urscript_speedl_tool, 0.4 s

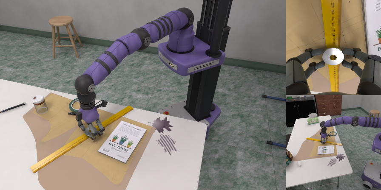R -235 768 685, -5 100 -5, 69 0 -72, 45, tips 19 -31 131, 18 29 131, -18 29 131, -18 -30 131. Camera 773, -1 63 78, 100 1 0

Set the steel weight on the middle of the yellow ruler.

speedl(in_tool([0.000, -0.001, -0.034, 0.00, 0.00, 0.00]), a=5)
rq_move(155)
set_thumb([0.000, -0.004, 0.000])
set_index([0.000, 0.006, 0.000])
set_middle([0.000, 0.005, 0.003])
set_ring([0.000, -0.006, 0.002])
